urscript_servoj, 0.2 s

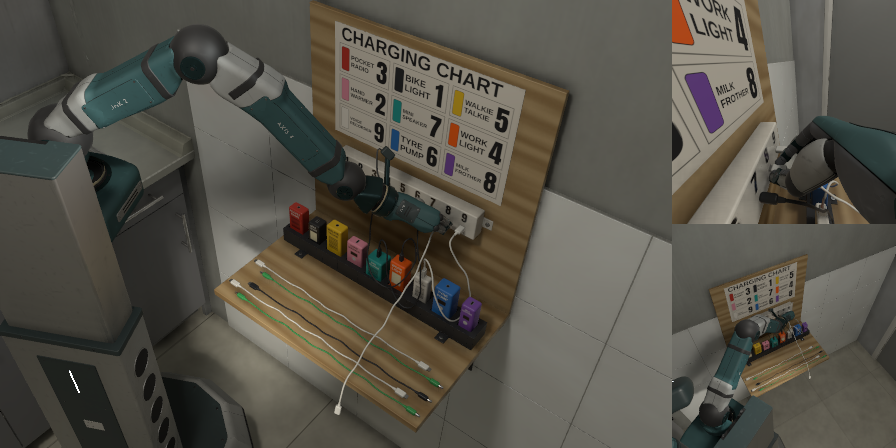R joints 83 52 89 -20 60, 182 -728 1065, 58 -46 -67, -60 -80 3, 0, tips 15 36 124, 16 56 125, 6 45 63. Torso joints 784. Base. Camera -862 -723 1989, 72 15 -67, 20 -98 0
servoj([1.4532, 0.9130, 1.5595, -0.3577, 1.0417])
rq_move(255)
set_thumb([0.015, 0.036, 0.124])
set_index([0.016, 0.056, 0.125])
set_middle([0.006, 0.045, 0.063])
set_torso([0.784])
set_base([0.000, 0.000, 0.0000])

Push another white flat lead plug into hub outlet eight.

servoj([1.4506, 0.9182, 1.5482, -0.3543, 1.0418])
set_thumb([0.023, 0.070, 0.106])
set_index([0.023, 0.022, 0.105])
set_base([0.000, 0.000, -0.0004])
